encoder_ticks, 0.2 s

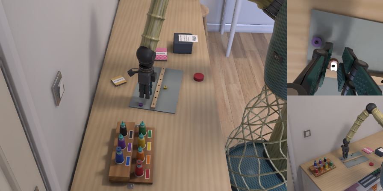R joints 126 18 13 108 -51 -28 77, 697 -242 57, 0 -1 -100, -59 -81 1, 20. Torso joints 693. Base. Camera 1066 863 1080, -23 -71 -67, -95 31 0
3481,2252,2193,3281,1468,1733,2920,20,693,0,0,2048

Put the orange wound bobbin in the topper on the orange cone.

3500,2235,2231,3267,1496,1690,2904,17,693,0,0,2048
